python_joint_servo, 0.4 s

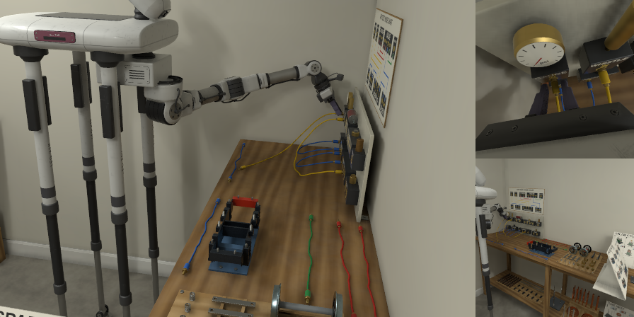R joints -64 91 72 44 90 69 23, 877 469 200, 59 1 -81, -1 -100 -2, 25. Torso joints 684. Base. Camera 740 -1475 717, -14 92 -37, 98 17 4
arm.servo_j([-1.112, 1.593, 1.253, 0.765, 1.567, 1.212, 0.395])
arm.gripper.move(0.025)
torso.move(0.684)
base.move(0.000, 0.000, 0.000)

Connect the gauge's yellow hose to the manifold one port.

arm.servo_j([-1.151, 1.611, 1.242, 0.818, 1.555, 1.241, 0.381])
